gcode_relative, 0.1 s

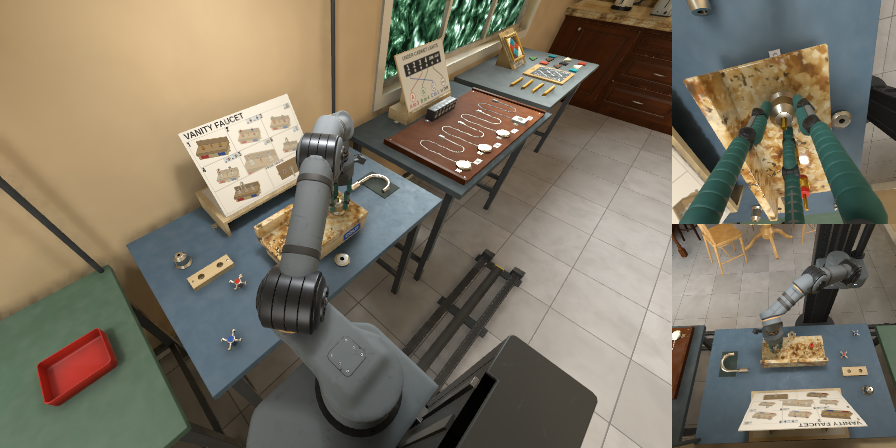R 515 -387 110, 0 0 -100, -87 -50 1, 40. Base. Camera -3 114 807, 49 -46 -74, -69 -73 0

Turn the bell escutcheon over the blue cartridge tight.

G91 G1 X0.0 Y0.0 Z0.0 A0.0 B0.0 C0.0 S65.8
